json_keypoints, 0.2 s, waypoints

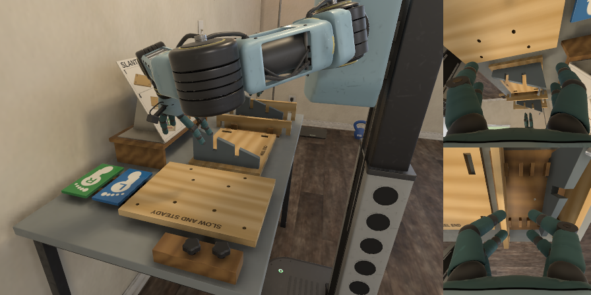R 358 -458 180, 0 1 -100, 0 -100 -1, 32, tips 18 -24 131, 19 24 131, -19 24 131, -19 -24 131. L 423 146 205, -11 -40 -91, 97 -26 0, 112, tips 19 66 131, 19 -66 131, -19 -66 131, -19 66 131. Base. Camera 91 821 499, 29 -86 -42, -95 -32 0
{"right": {"points": [358.1, -459.4, 300.5, 358.0, -432.4, 180.7, 358.0, -484.2, 180.3], "thumb": [18.3, -23.9, 130.9], "index": [18.6, 24.1, 130.6], "middle": [-18.6, 23.7, 130.6], "ring": [-18.6, -24.1, 130.7]}, "left": {"points": [436.1, 194.5, 314.3, 486.6, 128.7, 205.3, 359.4, 163.1, 205.3], "thumb": [18.6, 66.1, 131.0], "index": [18.6, -66.1, 131.0], "middle": [-18.6, -66.1, 131.0], "ring": [-18.6, 66.1, 131.0]}, "base": [0.0, 0.0, 0.000]}

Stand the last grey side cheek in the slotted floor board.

{"right": {"points": [355.4, -544.6, 300.5, 355.1, -517.9, 180.7, 355.2, -569.5, 180.3], "index": [18.6, 24.7, 130.5], "middle": [-18.6, 23.1, 130.6], "ring": [-18.6, -24.7, 130.9]}, "left": {"points": [435.5, 195.2, 313.7, 487.0, 129.6, 205.2, 359.7, 163.5, 204.2]}}
